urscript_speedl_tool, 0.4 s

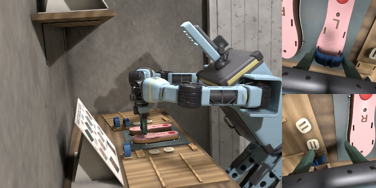R -39 465 1794, 0 100 0, 26 0 -97, 82. L -16 479 1550, 0 100 0, 15 1 -99, 69. Base. Camera 559, -1 19 98, 100 6 0

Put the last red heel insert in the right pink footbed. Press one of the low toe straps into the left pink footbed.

speedl(in_tool([-0.132, -0.143, 0.005, -0.01, 0.01, -0.10]), a=5) # right
rq_move(66) # right
speedl(in_tool([0.001, -0.001, 0.001, 0.00, 0.00, 0.00]), a=5) # left
rq_move(116) # left
set_base([0.000, 0.000, 0.000])
